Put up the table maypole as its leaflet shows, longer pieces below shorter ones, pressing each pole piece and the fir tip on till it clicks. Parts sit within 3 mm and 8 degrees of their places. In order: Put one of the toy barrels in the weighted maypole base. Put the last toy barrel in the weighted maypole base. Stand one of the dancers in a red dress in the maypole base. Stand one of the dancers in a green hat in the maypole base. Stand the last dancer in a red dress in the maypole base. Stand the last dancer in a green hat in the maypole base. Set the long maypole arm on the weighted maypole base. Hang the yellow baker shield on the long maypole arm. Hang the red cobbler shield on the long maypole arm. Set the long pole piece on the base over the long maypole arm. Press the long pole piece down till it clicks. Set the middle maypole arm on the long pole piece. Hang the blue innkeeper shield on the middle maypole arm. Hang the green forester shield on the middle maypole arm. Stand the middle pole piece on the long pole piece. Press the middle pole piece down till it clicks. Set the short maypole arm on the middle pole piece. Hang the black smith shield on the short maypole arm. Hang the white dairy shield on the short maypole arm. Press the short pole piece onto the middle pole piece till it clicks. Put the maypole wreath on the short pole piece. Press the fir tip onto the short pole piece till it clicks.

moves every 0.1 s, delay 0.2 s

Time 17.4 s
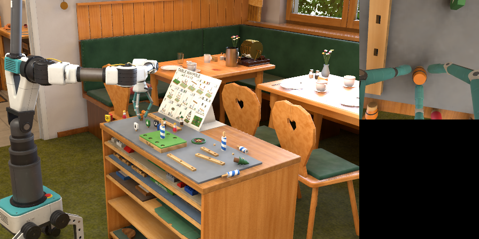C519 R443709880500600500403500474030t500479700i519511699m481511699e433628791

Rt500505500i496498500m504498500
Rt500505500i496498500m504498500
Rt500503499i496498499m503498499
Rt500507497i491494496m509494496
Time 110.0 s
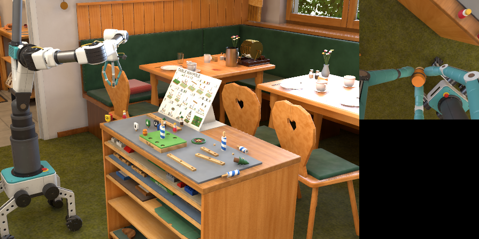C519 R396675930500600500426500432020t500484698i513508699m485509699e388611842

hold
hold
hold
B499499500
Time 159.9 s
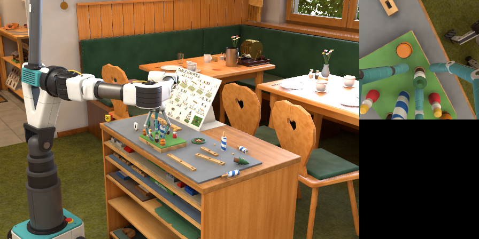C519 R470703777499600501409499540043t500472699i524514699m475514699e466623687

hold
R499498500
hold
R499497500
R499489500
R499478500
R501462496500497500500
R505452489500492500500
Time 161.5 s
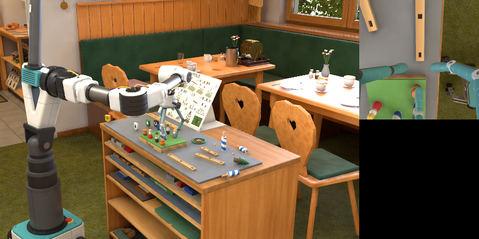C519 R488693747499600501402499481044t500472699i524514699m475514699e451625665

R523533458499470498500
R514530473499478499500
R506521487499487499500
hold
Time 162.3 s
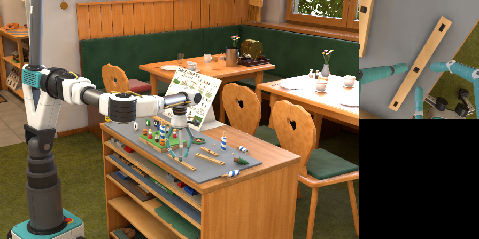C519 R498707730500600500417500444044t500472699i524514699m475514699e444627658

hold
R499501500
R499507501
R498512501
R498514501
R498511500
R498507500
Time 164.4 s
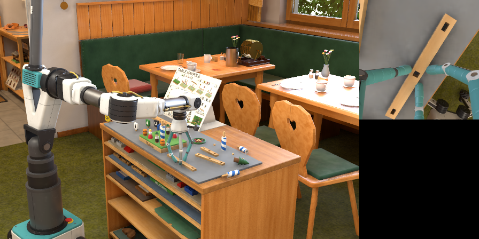C519 R498713730501600500417500444026t500479699i516510699m484510699e445627658

Rt500508498i496495499m504495499
Rt500509498i498495500m502495499
hold
Rt500508498i499494499m501494499
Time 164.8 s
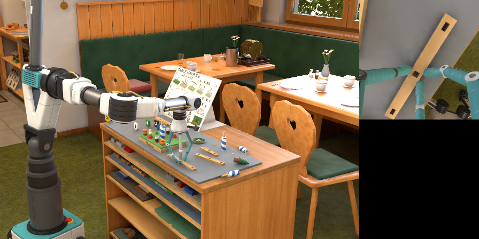C519 R498713730500600500417500444019t500480698i511509697m489508698e445627658

hold
hold
R499488500
R498477501501500500500
R496460506i500493499m501494499
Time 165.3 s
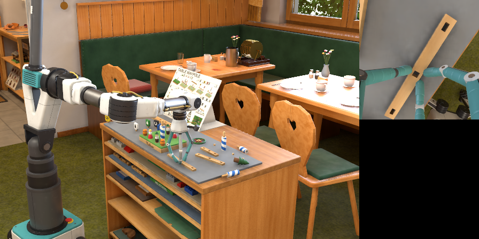C519 R498712730500600500417500444019t500480699i511508698m488508698e445627658

R493448514
R488443529
R482444544m499494499
R477450556
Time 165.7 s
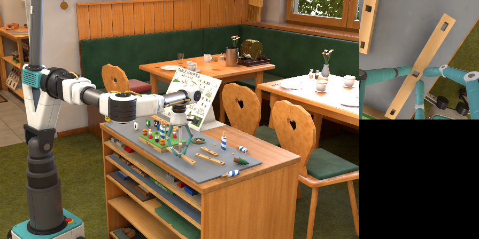C519 R497700732501600501417501444019t500479699i511508698m489508698e446626659

R474456563
R473463567t500508498i495496498m505496498
R472468570e537492550
R471474572e536489557
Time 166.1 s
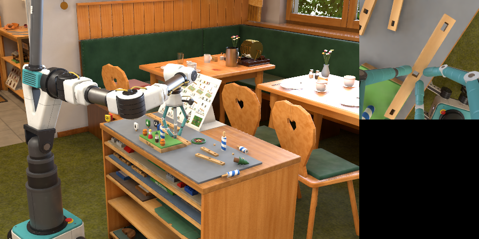C519 R490684750501600501417501444019t500479699i511508698m488508698e456624671

R470479572e533489560
R471487570i498495499m502495499e529490560
R473495564e523492555
R480505548
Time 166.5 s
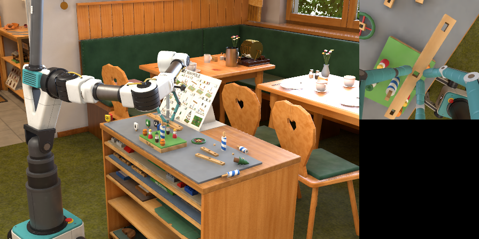C519 R481676774501600500417501444018t500480699i510508697m490508697e468621690

R486512530
R492512514i498494499m502494499
hold
hold
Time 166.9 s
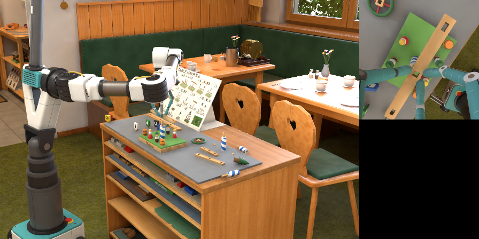C519 R475678789500600500417500444018t500480699i510508698m490508697e472620701

R499500500
hold
Ri499494498
hold
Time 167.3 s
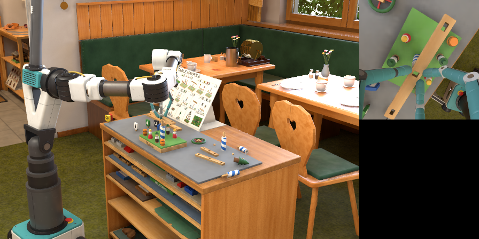C519 R475680790500600501417501444018t500479699i510508698m490508698e472620702

R498499500
R497501499500500497500i497496498m503496498
R496503499501499495500
R496504499501499495500
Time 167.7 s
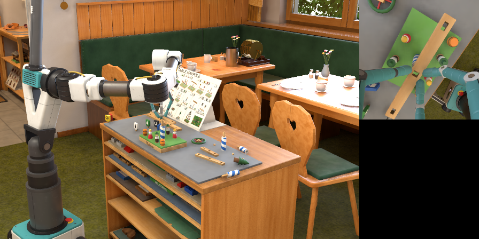C519 R475680790500600501417501444018t500479699i510508697m490508698e472620701

R497505500
R498506500
R498506500
R498505500
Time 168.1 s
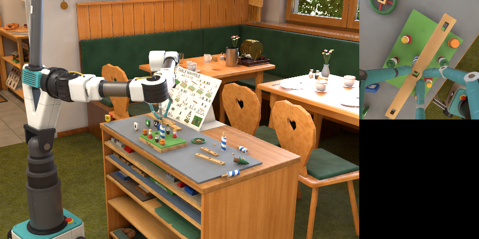C519 R475682790505600502418505443017t500479699i509508697m491508697e472621700

R498505500
R499506500
R499506500
R499506500
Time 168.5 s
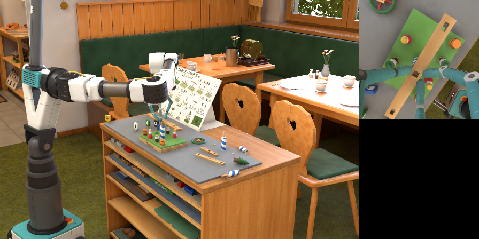C519 R475684790505600502418505443017t500479699i509508697m491508697e472622700

R498506500
R498506500
R498505500
R499505500
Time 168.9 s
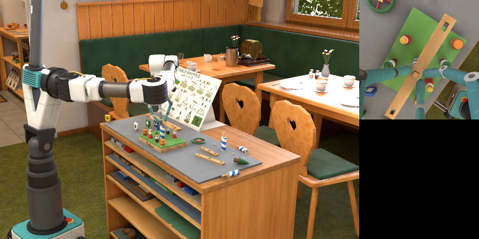C519 R475686790505600502418505443017t500479699i509508697m491508697e472622700

R499505500
hold
hold
hold
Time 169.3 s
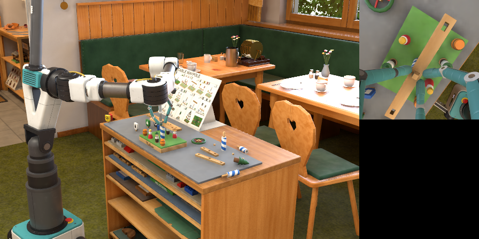C519 R475689790505600502418505443017t500479699i509508697m491508697e472623700

R498499500
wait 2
Rt500504499i499498500m501498500
Rt500501500i500500501m500501500
Rt500499500i501500500m499500500
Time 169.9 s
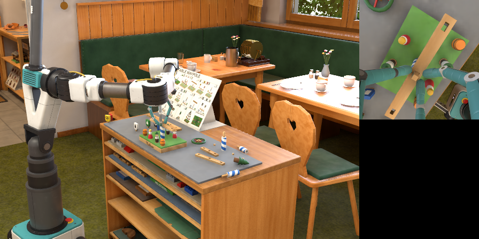C519 R475689790505600502418505443017t500479699i509508697m491508697e472623700

Rt500498500i502500500m498500500
Rt500498500i502501500m497501500
Rt500498500i503501500
Rt500495500i509504501m491504501
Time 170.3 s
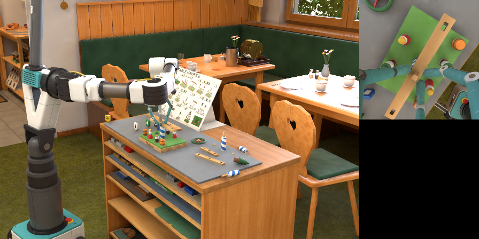C519 R475689790505600502418505443022t500477699i511509697m489509697e472623700

Rt500496500i510504501m490504501
Rt500498500i508503501m491503501
Ri505501501m495501501
hold
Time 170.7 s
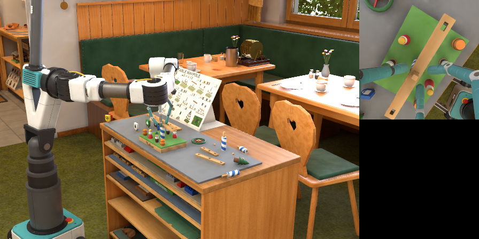C519 R475689790505600502418505443039t500472699i521513698m479513698e472623700

R499498500m499500501
R499493500
R499483500
R492477506500492499500
R482476517499477499500
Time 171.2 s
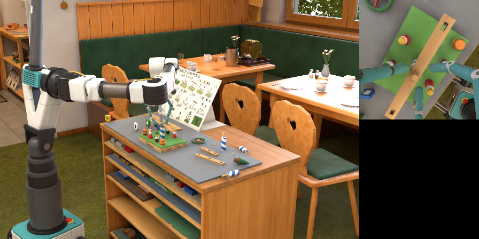C519 R475688790505600502418505443041t500472699i523513699m477514699e472623700

R470482530498462500500e508490532
R462489540497451500500e510492543
R457495544497445500500
R455498546497443500500
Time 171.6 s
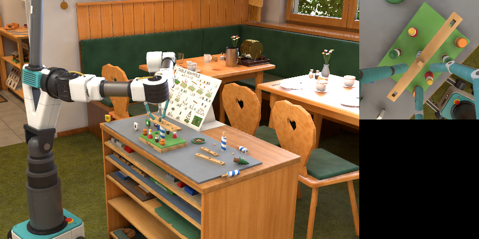C519 R469682796505600502436505423041t500472699i523513699m477514699e474620709

R454501546497442500500
R454502547497442500500
R454503546498442500500e500499556
R454504546498442500500
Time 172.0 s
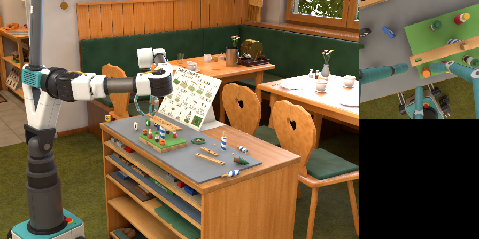C519 R455681810504600501495501400041t500472699i523513699m477514699e476619728

R454505546499442501500
R454505546499442501500
R454506547499442501500
R454507547499442500500
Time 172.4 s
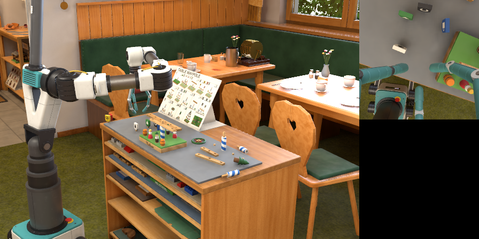C519 R440683826503600501557499418041t500472699i523513699m477514699e475619748

R454508547499442500500
R455508546499442500500e479503555
R455509545499442501500
R455510545499441501500
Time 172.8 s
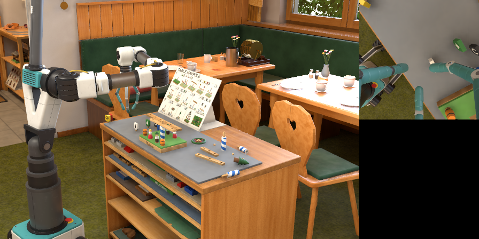C519 R426686841502600500595498470041t500472699i523513699m477514699e469621768

R455512545500441501500
R455514545500441501500
R457515544500443501500
R460518541500446500500
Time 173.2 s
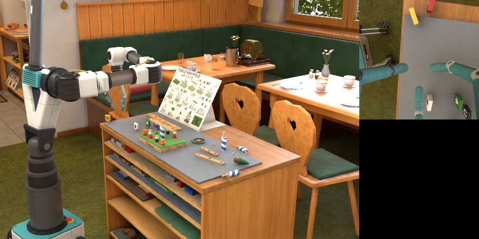C519 R411689856501600500594499535041t500472699i523513699m477514699e459623785

R467519533501454500500
R476520523501465500500
R486516513501477501500
R493510506
